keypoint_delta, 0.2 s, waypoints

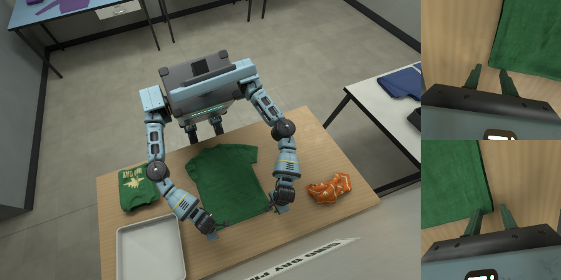R -66 1099 81, 10 99 -5, 32 -8 -94, 40. L 262 1102 194, -4 100 -8, -32 7 94, 41. Base. Camera 1131, -6 87 49, 100 7 0

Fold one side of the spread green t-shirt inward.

R496481501507504477509492479 L496482502509502476507490476 B499500500
